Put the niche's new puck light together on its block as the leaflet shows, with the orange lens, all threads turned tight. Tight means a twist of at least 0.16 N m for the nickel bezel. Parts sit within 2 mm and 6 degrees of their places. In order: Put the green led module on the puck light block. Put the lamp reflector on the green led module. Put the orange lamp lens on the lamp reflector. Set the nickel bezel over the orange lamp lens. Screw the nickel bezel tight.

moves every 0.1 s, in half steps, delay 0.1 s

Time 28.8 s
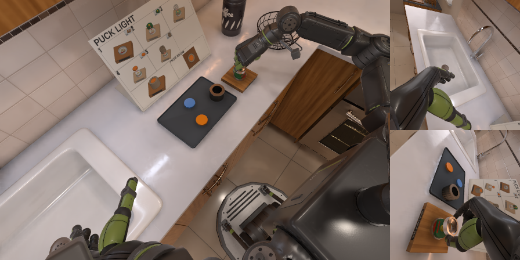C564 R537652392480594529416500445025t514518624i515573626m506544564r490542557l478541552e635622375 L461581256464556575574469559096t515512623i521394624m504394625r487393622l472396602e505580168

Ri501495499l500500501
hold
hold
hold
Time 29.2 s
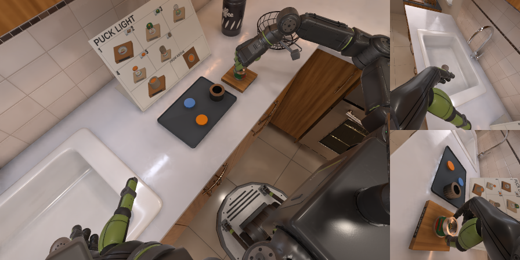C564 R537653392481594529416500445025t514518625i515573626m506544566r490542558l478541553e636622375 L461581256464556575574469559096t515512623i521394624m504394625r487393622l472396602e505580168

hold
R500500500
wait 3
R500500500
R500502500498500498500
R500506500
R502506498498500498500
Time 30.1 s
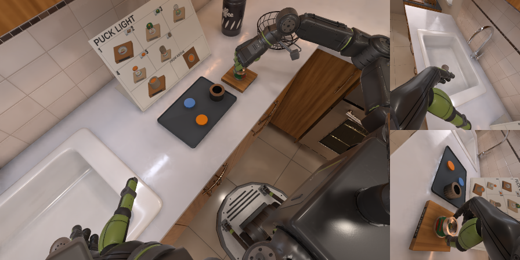C564 R537654392481594528416500445025t514518625i515573626m506544566r490542558l478541553e635622375 L461581255464556575574469560096t515512623i521394624m504394625r487393622l472396602e505580168

R502506498
R502506500
R500508502
R500508500
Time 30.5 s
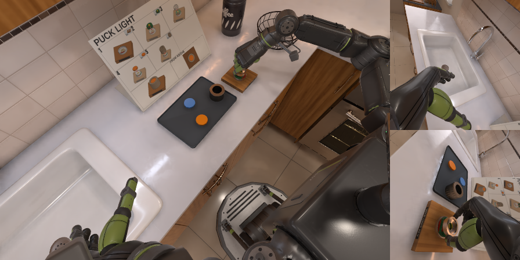C564 R537656392482594528416500445025t514518625i515573626m506544566r490542558l478541553e635623375 L461581255464556575574469560096t515512623i521394624m504394625r487393622l472396602e505580168

R500506500
R502504500
R502504500
R500504500
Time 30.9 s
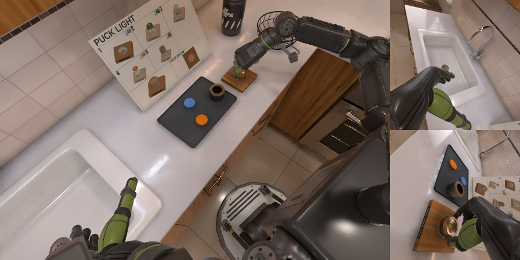C564 R537657392482594528416500445025t514518625i515573626m506544566r490542558l478541553e636624375 L461581256464556575574469559096t515512623i521394624m504394625r487393622l472396602e505580168

R500502500
hold
Rt501507499i500494499
Rt502508499i501493499m500500499
Rt502509498i501491498m500500498r500500499l500500499
Rt501504499i501496499m500500499
Rt499500500i499500500m500500501r500500501l500500501
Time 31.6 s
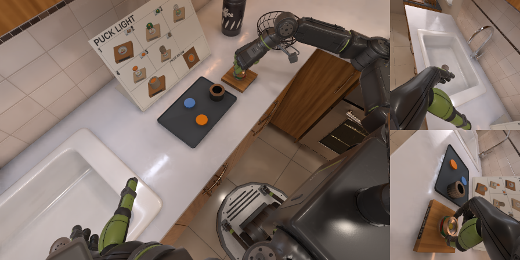C564 R537658392482594528416500445025t515518624i515572625m506545565r490542558l478541553e636624375 L461581255464556575574469559096t515512623i521394624m504394625r487393622l472396602e505580168

R500498500t500497500i500503500r500500501l500500501
Rt500496500i500504500
R500496500t500491500i500511500m500500502r500499502l500500501
R500494500t500494500i500509500m500499505r500500502l500500502
R500484500i500506500m500500506r500500502l501498503e500490500
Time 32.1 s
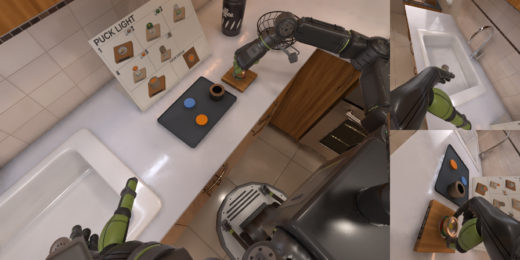C564 R537657392482594528416500445035t514512624i515580625m506544567r490542560l478541554e636624375 L461581256464556575574469559096t515512623i521394624m504394625r487393622l472396602e505580168

R500470500t501500500m500500505r500500502l501498503e498480502
R491464488t501500500m500500504r500500502l501499503
R476464466500498500500l501499502
R457470446r500500502l500500502
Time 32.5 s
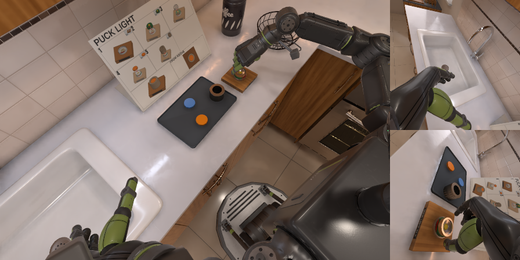C564 R537653391482594528416500445038t515510624i515583625m506544573r490542562l479539557e635621375 L461581256464556575574469559096t515512623i521394624m504394625r487393622l472396602e505579167

R443482429500496500500r500500502l500500502
R437492420500496500500
R434496414500496500500r500499501e442484505
R432496413500494502500r500499501
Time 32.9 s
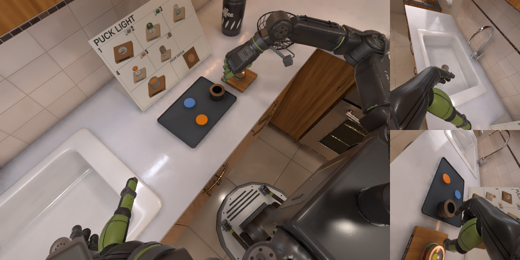C564 R524649375481594527418500443038t515510624i515583625m506544574r490542564l479539559e623618377 L461581255464556575574469560096t515512623i521394624m504394625r487393622l472396602e505579168

R434498412500494502500
R434500412r500499501
R434502414500496500500
R439506419500494500500e428488489
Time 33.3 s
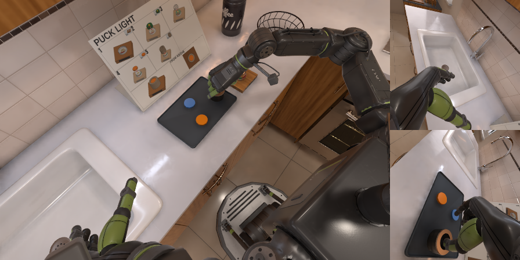C564 R511649358480594527420500441038t515510624i515583625m506544574r490541565l479539560e611616377 L461581255464556575574469560096t515512623i521394624m504394625r487393622l472396602e505579168

R446514430
R460528447500496502500
R476544466
R491546486
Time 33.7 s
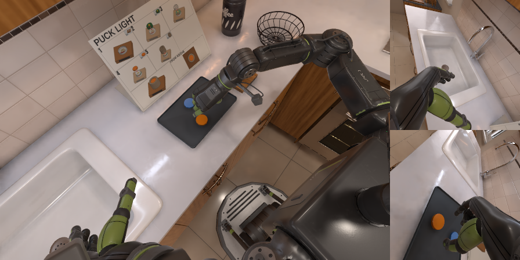C564 R499652343480594527422501438038t515510624i515583625m506544574r490540566l479539560e597615374 L461581255464556575574469560096t515512623i521394624m504394625r487393622l472396602e505579168

R499542496
R502528500
R502512502500498500500
hold
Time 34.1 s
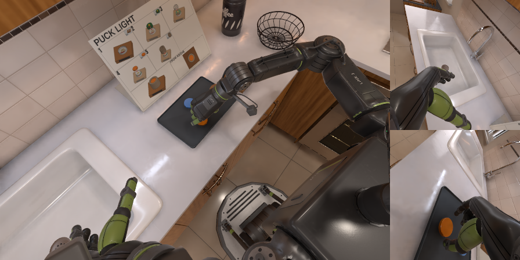C564 R498661341479594526422500437038t515510624i515583625m506544574r490540566l479539560e595620374 L461581256464556575574469560096t515512623i521394624m504394625r487393622l472396602e505579168

hold
hold
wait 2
R504498501
hold
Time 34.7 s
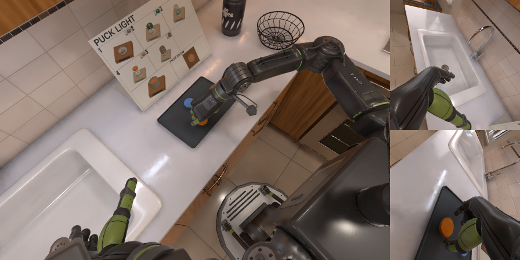C564 R498661341479594526423500437038t515510624i515583625m506544574r490540566l479539560e595620374 L461581255464556575574469559096t515512623i521394624m504394625r487393622l472396602e505579168

hold
R502498502
hold
R502500502
R502508500
R500518500500502502500t500505500i500495500
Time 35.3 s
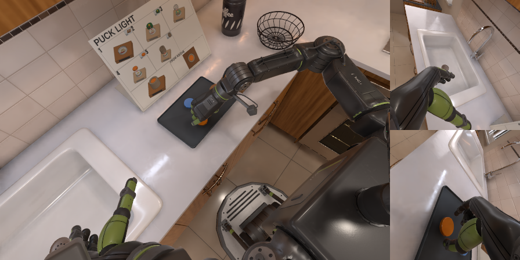C564 R498661341479594526423500437038t515510624i515583625m506544574r490540566l479539560e596620374 L461581255464556575574469559096t515512623i521394624m504394625r487393622l472396602e505579168

R500518500
R502514500t500505500i500495500
Rt500504500i500495500
Rt500504500i500495500
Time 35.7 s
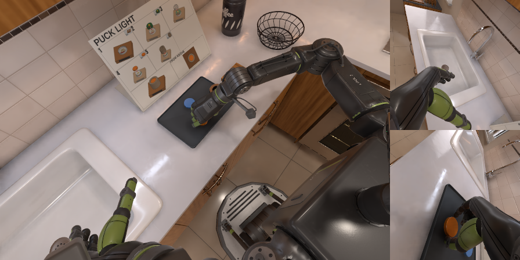C564 R498665341478594526422500437031t515514624i515578625m506544574r490540566l479539560e596622374 L461581255464556575574469559096t515512623i521394624m504394625r487393622l472396602e505579168

Ri500495500
Rt500504500i500495500
Rt500504500i500495500
Rt501503500i501497500
Rt501507499i501493499m500500498r500500498l500500498
Rt501512498i501489497m500500497r500500497l501500497
R502496502t501512498i501488497m500500497
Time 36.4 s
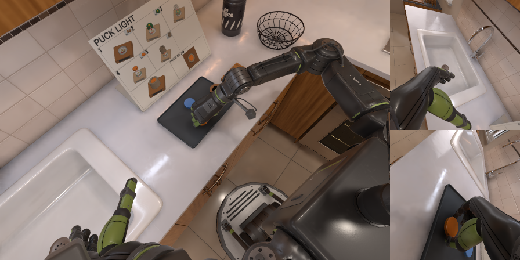C564 R498665341478594527422500437026t515517624i515573626m506544574r490540566l479539559e596622374 L461581255464556575574469559096t515512623i521394624m504394625r487393622l472396602e505579168

R502482502t501510499i501491499m500500497r500500497l501501497
R502464502t501508499i501493499m500500497r500500497
R506446507t501509499i501491499m500500497l500500498e502466500
R514436515t501506499i501494499m500500497r500500497l500500498
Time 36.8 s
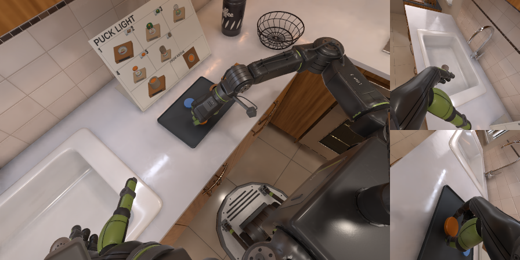C564 R498660341478594526422500437025t515518624i515573625m507544569r490540561l479540555e596619374 L461581255464556575574469559096t515512623i521394624m504394625r487393622l472396602e505579168

R533440538m500500497r500501498
R551454563l500501499
R565472580i500494499r499502499
R568488585
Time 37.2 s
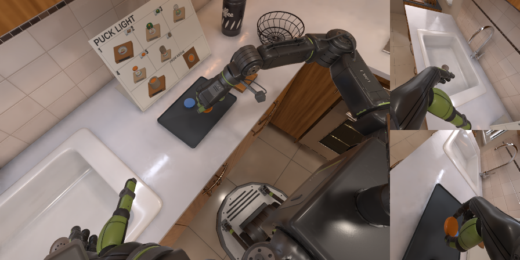C564 R504650349478594527422500437025t515518624i516573625m507544566r491541559l479540554e603616376 L461581255464556575574469559096t515512623i521394624m504394625r487393622l472396602e505579168

R570498587e575506506
R570500587
R568498585
R568500583
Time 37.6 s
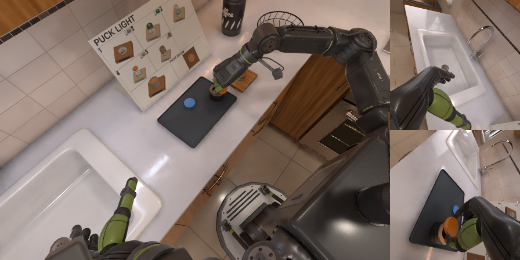C564 R518649367478594526422499437025t515518624i515573625m507544566r490542559l479541553e619617377 L461581256464556575574469559096t515512623i521394624m504394625r487393622l472396602e505579168

R562500576
R556500570
R546504560e530502495
R537506549e523500495
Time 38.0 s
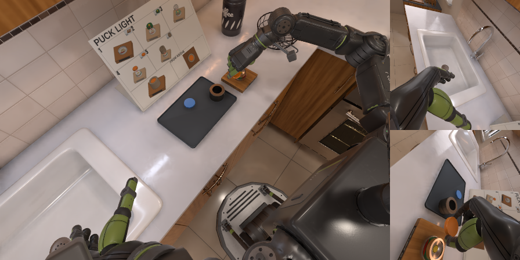C564 R531649384478594526422499437025t515518624i515573625m507544566r490542559l479541553e630621376 L461581256464556575574469559096t515512623i521394624m504394625r487393622l472396602e505580168

R528512533
R517518521
R508510508
R502504502t499506499m500500501
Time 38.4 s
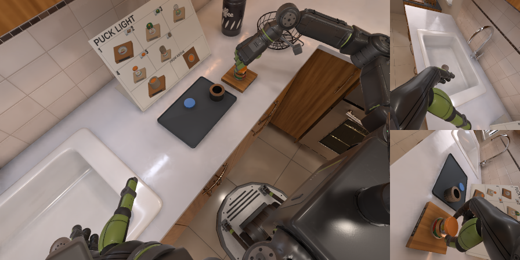C564 R538652392478594526422499437025t515518624i515573625m507544566r490542559l479541553e634621376 L461581256464556575574469559096t515512623i521394624m504394625r487393622l472396602e505579168

hold
hold
hold
hold
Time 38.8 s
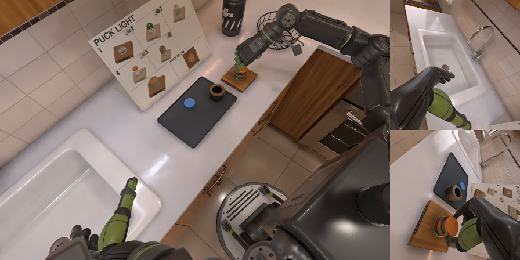C564 R538652392478594526422500437025t514518624i515573625m507544567r490542559l479541553e635622375 L461581256464556575574469559096t515512623i521394624m504394625r487393622l472396602e505579168

R498498498
hold
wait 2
R502500498
R501504496
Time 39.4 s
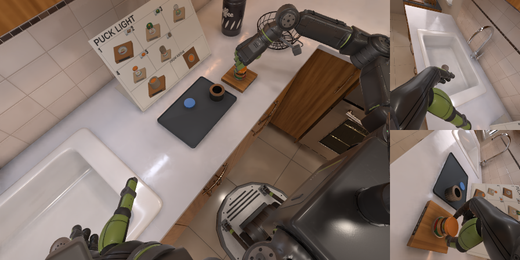C564 R537652392478594526422500437025t514518624i515573625m507544567r490542559l479541553e634622376 L461581256464556575574469560096t515512623i521394624m504394625r487393622l472396602e505579168

R502506498
R502506500
R502506500
R500506500
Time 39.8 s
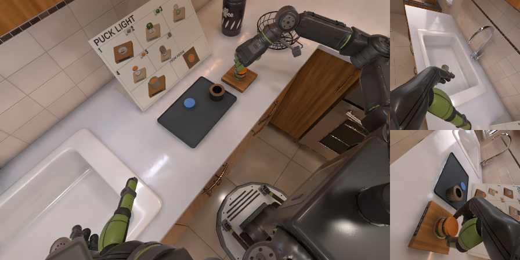C564 R538653392478594526422499437025t514518624i515573625m507544567r490542559l479541553e635622375 L461581255464556575574469560096t515512623i521394624m504394625r487393622l472396602e505579168

R500504500t502506500
R500504500
R502504500
R502504500
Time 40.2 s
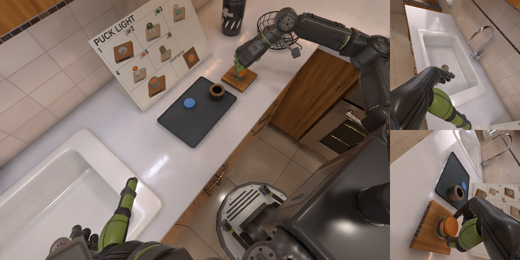C564 R537655392478594526422500437026t515517624i515573625m507544567r490542559l479541553e635623375 L461581256464556575574469560096t515512623i521394624m504394625r487393622l472396602e505579168

hold
Rt500506499
R500500500
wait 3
Rt500505499i501495499
Rt500502500i500498500
Rt500499500i500501500
Rt500497500i500503500
